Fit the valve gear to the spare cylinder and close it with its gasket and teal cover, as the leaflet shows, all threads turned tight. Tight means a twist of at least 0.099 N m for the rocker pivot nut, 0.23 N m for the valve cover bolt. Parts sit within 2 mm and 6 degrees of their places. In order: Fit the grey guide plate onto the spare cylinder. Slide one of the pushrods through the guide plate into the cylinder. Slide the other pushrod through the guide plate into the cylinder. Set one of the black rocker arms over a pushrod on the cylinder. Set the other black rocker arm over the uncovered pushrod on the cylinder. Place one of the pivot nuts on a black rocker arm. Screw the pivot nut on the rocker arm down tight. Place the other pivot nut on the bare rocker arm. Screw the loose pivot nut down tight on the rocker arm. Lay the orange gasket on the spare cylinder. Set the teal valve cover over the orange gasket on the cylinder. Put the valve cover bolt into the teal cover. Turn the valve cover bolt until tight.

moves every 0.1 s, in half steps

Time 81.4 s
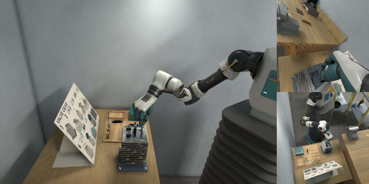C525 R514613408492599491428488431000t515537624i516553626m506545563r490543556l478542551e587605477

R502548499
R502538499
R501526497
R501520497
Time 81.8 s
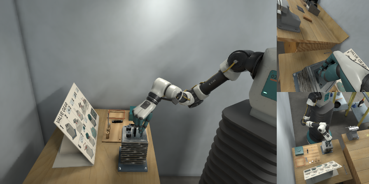C525 R514621408492599491428488431000t515537624i516553626m506545563r490543556l478542551e592608476

R501512497
R502508499
R502504499
hold
hold
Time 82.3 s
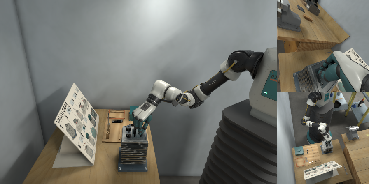C525 R514623408491599491428488431000t515537624i516553626m506545563r490543556l478542551e593609475

Rt501506498i501494498
Rt500499500i500499500
Rt500498500i500502500
Rt500496500i499504500
Rt500494500i499509499m500500502r500499502l500499501
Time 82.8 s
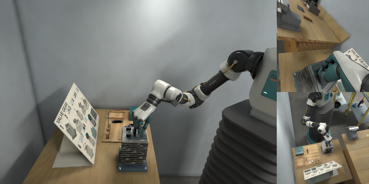C525 R514623408492599491428488431000t515536624i516555626m506545563r490543556l478542551e593609475

Rt500492500m500501504r500498504l501498505
Rt500491501i500504500m500500505r500499503l500499504
Rt500491501m500497506r500499506l501498504
Rt500491502i500499500m500497505l501499504
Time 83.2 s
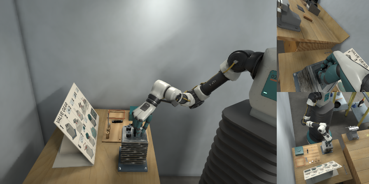C525 R514623408492599491428488431004t515534623i516562626m506544569r490541561l478540555e593609475

Rt500490503m500499504r500499505l501499504
Rt499490503r500500502
Rt499490502m500501502r500500502
Rt500489502m500501502
R504492500t500488502
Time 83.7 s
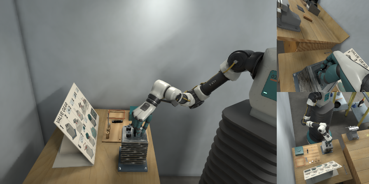C525 R514623408491599491428488431004t515533624i516561625m506543573r490540566l479539559e593609475

R505478502t499488502m500500501
R502460506
R493446509t500503500
R476446522t500510499
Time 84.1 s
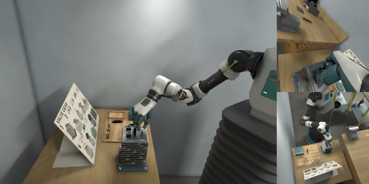C525 R514616410492599491428488431015t515522626i516561625m506544574r490540566l479539559e589605479

R456456542t500510499
R441472559
R432492568499500498500
R428506570
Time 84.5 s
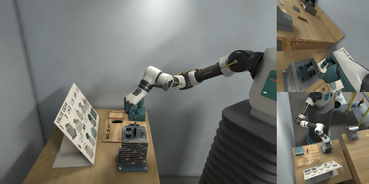C525 R502611421492599491428489431005t515532625i516561625m506544574r490540566l479539559e580586494

R430512569
R447510552
R473504525
R495500504
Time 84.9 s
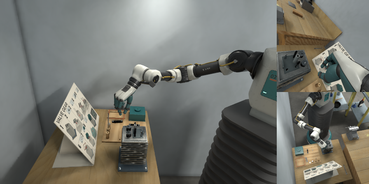C525 R491613432493599491428489431005t515532625i516561625m506544574r490540566l479539559e577580497

hold
hold
B500497500
B499489500
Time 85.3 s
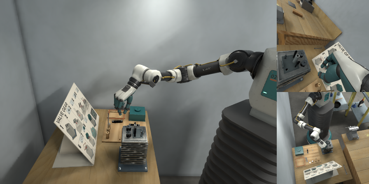C525 R491613432492599491428488431005t515532625i516561625m506544574r490540566l479539559e577580498

B498479500
B498474500
B499477500
B499487500
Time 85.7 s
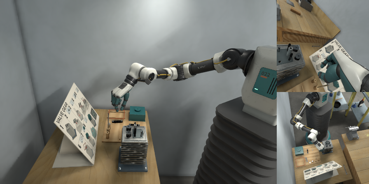C525 R485614442493599491428488431005t515532625i516561625m506544574r490540566l479539559e572580506

hold
hold
hold
hold
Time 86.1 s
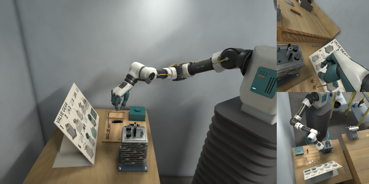C525 R486613440492599491428488431005t515532625i516561625m506544574r490540566l479539559e572580506

hold
hold
hold
hold
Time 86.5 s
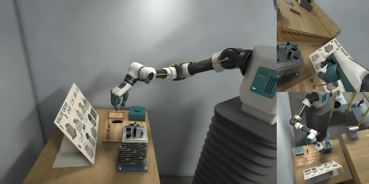C525 R485614442493599491428488431005t515532625i516561625m506544574r490540566l479539559e572580507

hold
hold
R490506512500516500500t500498500i499502500
R476516526501532497500
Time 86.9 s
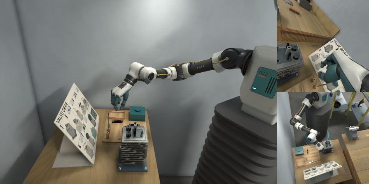C525 R485614442492599492425488434005t515532625i515561625m506544574r490540566l479539559e572581506

R471522530501538497500i500502500
R470520528502538499500
R470518528504538499500i500501500
R471520530504536499500
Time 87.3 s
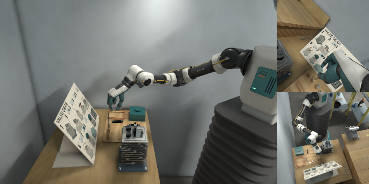C525 R478619449492600495410491457008t515530625i516563625m506544575r490540566l479539559e573588500

R471520530502538499500
R471520530502538499500
R471520530503538497500
R474518527504534499500
